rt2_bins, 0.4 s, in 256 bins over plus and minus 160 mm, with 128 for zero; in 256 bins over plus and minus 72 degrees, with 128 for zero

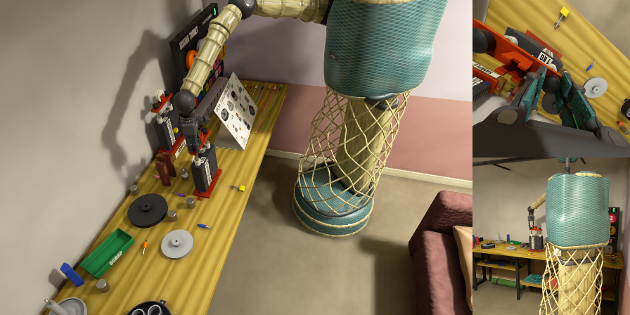R 937 32 308, 0 0 -100, 43 90 0, 28. Base. Camera 1154 1056 1194, -27 -67 -69, -90 43 -7

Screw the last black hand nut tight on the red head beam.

0 128 128 128 128 128 44 255 128 128 128
